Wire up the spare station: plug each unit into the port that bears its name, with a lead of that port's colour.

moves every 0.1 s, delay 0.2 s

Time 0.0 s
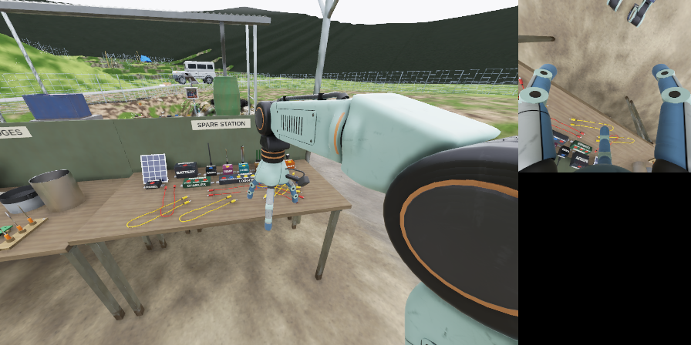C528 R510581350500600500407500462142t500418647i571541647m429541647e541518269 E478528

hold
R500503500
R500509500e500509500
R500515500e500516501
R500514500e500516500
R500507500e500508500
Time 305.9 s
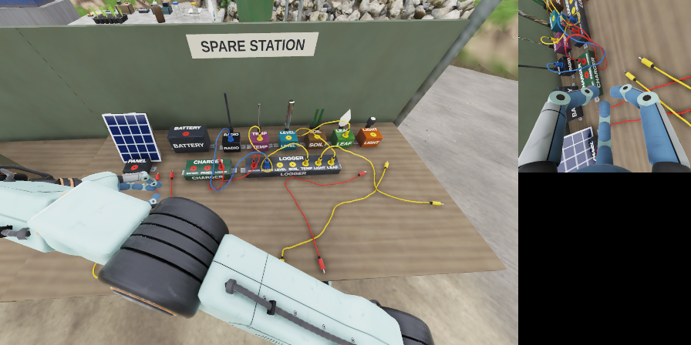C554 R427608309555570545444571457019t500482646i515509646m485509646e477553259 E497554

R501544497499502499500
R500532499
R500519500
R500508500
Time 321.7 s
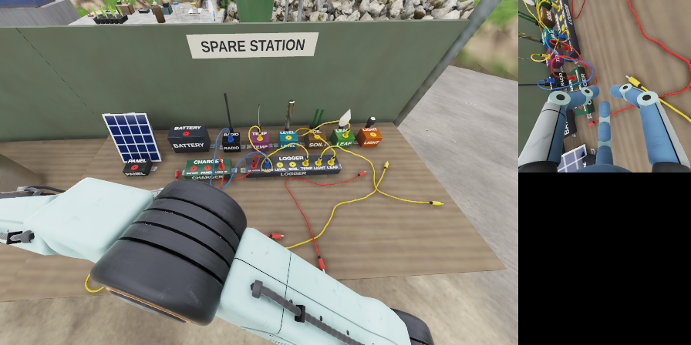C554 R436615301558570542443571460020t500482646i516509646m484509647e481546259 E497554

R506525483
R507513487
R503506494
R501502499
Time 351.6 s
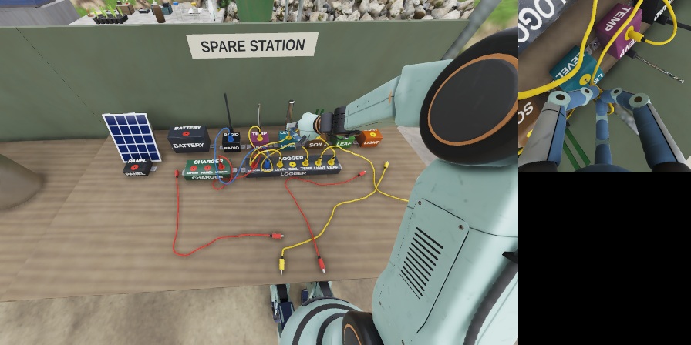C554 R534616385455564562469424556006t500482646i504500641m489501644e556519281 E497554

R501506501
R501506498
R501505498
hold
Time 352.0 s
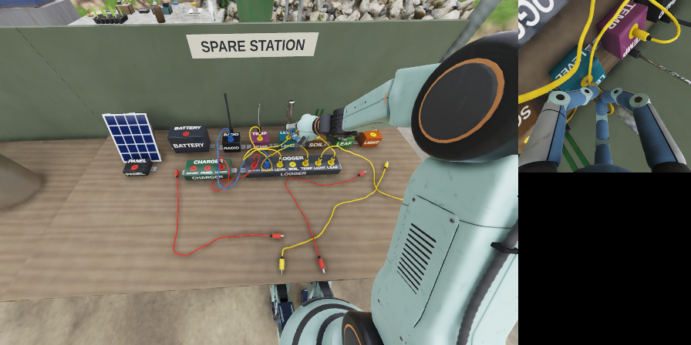C554 R534619387455564562469424556006t500482646i504500641m489501644e556521283 E497554

hold
hold
hold
R500502500
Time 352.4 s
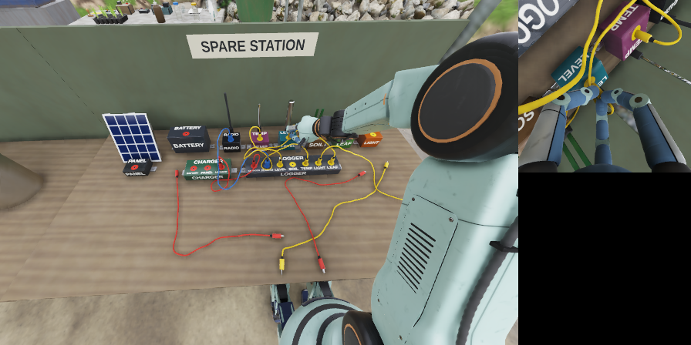C554 R534620386455564562469423556006t500482646i504501641m488501644e556521283 E497554

R500505499
R500510498
R501513498
R502515498
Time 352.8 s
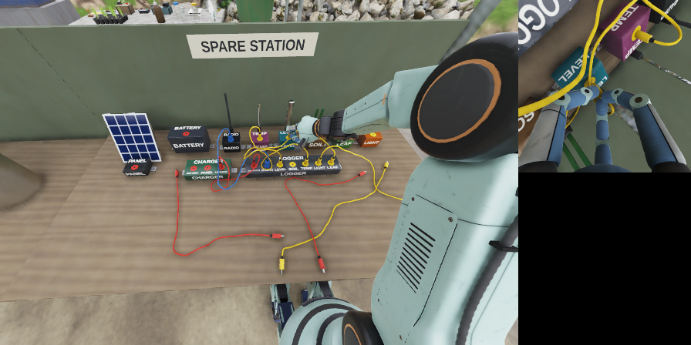C554 R534620386455564562469423556006t500482646i503501641m488502644e556521284 E497554

R502516498
R502517498
R501515499
R501514500
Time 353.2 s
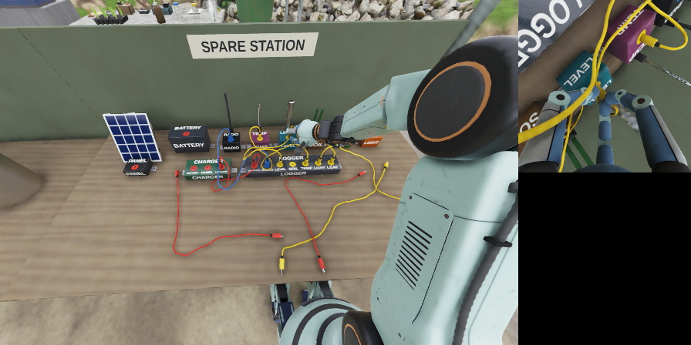C554 R535623385455563563469423555011t500482646i504508643m488509645e557522285 E497554

hold
hold
R499506503
R497500505
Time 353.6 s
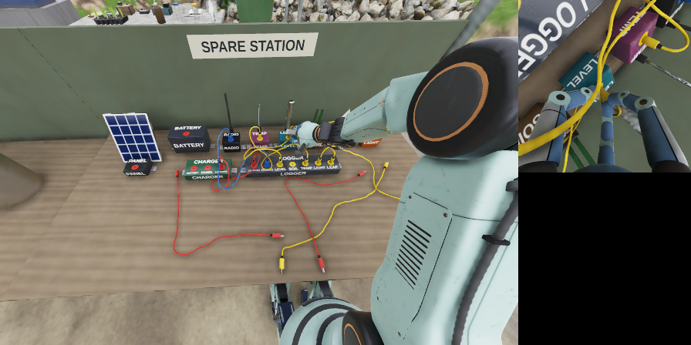C554 R535624385454562563469422555016t500482646i504512643m489512646e557522286 E497554

R497497506
R497496505
R498497503i483493488m514497493
Ri483496488m514500494
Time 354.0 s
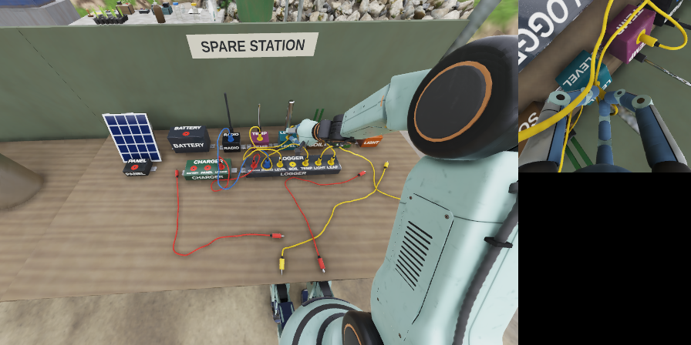C554 R534622386455564563469423556009t500482646i504505642m489505645e557522285 E497554

hold
hold
R500499500i514509506m495507503
R502497498i517510506m494509503
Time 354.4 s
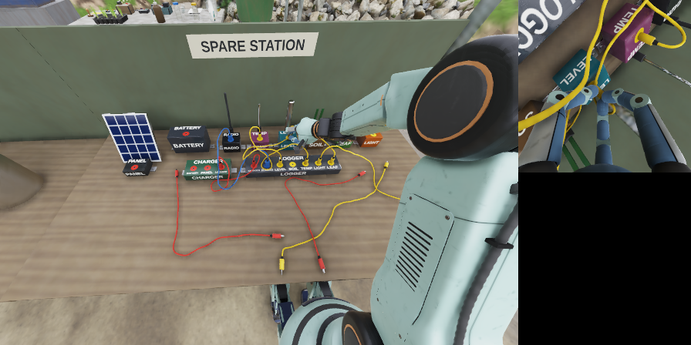C554 R534622386455564562469424556008t500481647i504502642m489503644e556522284 E497554

R508488489i518511506m493509503
R513479480t500501500i507504502m494507502
R513472473497496501500i499499500m499501501
R509471470493491501500i496497499m501498500
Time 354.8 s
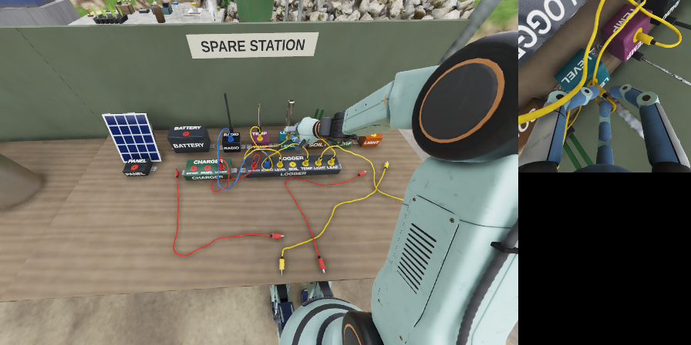C554 R535619384455564562469424556022t500482646i518510647m484510647e557520281 E497554

R502477470488487500500m502497499
R495483471483485497500
R490487469479484493500
R486490467478484489500m501499500
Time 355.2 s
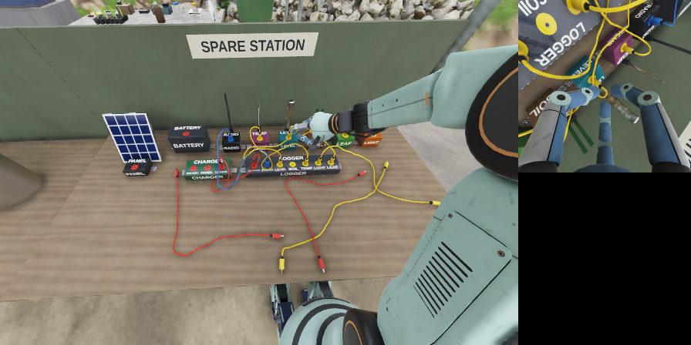C554 R538608372448569551463428559021t500482647i517509647m483510647e558513271 E497554

R484492466479486485500
R482494464480487482500
R480497462481488480500
R479499461483488478500
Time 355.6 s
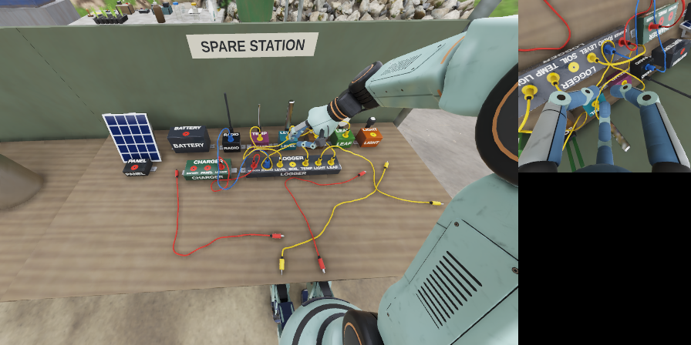C554 R533603357452586516441455566020t500483647i516509647m484509647e555512268 E497554

R477501458484488476500
R476502458486488476500
R476505457489486475500
R476508458492485475500
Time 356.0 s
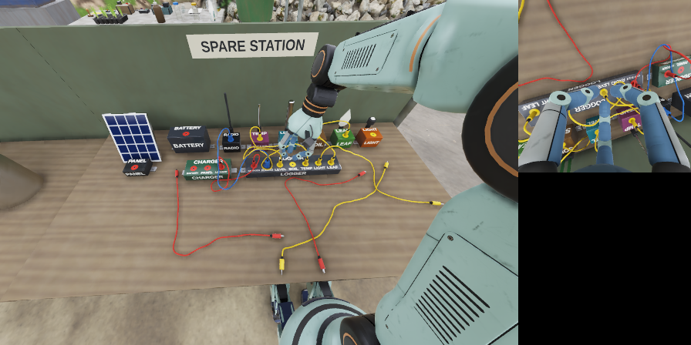C554 R525603339482598487421493561020t500483647i516509647m485509647e550511267 E497554

R476510458494484475500
R477512458495483475500
R478515459496482476500
R478518459497481477500
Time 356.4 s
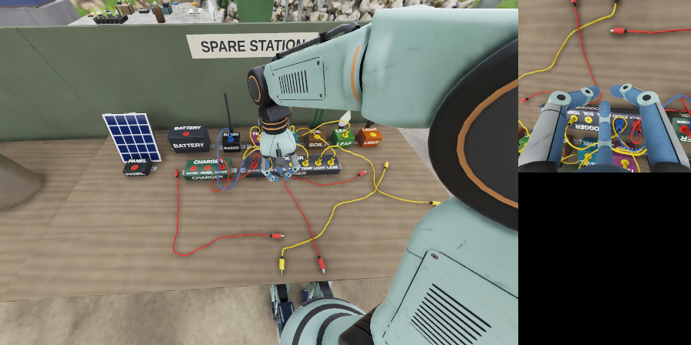C554 R517606320523594476414531541020t500483647i516509647m485509647e543512266 E497554

R479521462499480478500
R481526464499481479500
R483532467499487486500
R485538470499493493500
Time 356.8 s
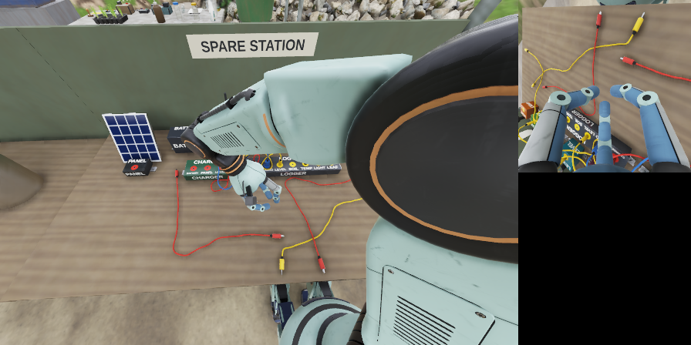C554 R509613303560579486423562516020t500483647i516509647m485509647e529516268 E497554

R491536480
R495531489
R498519496
R499508499
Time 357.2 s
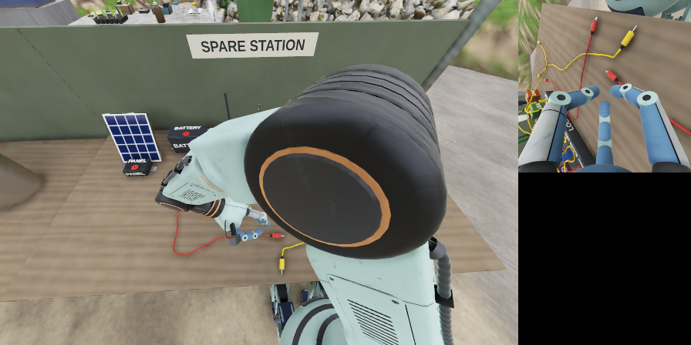C554 R503627291572569494431572505020t500483647i516509647m485509647e514523270 E497554

R500503500
hold
hold
hold
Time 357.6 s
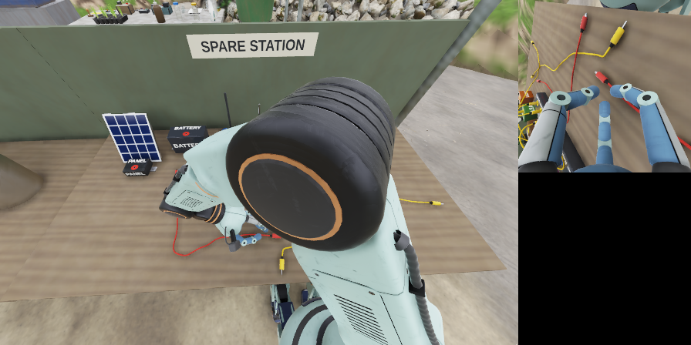C554 R502632290572569494431572506020t500483647i516509647m485509647e512525271 E497554

R509505497500496500500
R517511494500493500500
R519512495501494500500
R515511499
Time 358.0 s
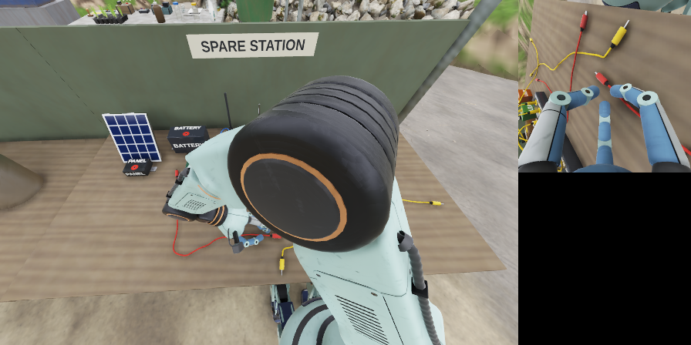C554 R505634289572569496431572503020t500483647i516509647m485509647e512525271 E497554

R510512500500500500500
R506512500
R503508500
R501505500
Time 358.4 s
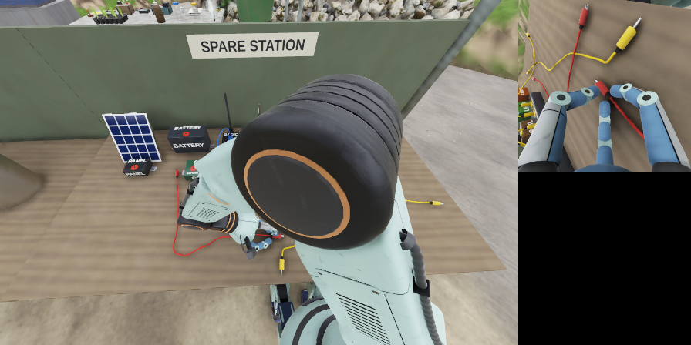C554 R511639288572570499431572501020t500483647i516509647m485509647e513524271 E497554

R501504500i500503501m499503501
Ri500505501m499505501
Ri500506502
Rt500499500i501507502m498507502
Ri489497499m511497499
Ri481494491m519493491
Ri483494491m517494491
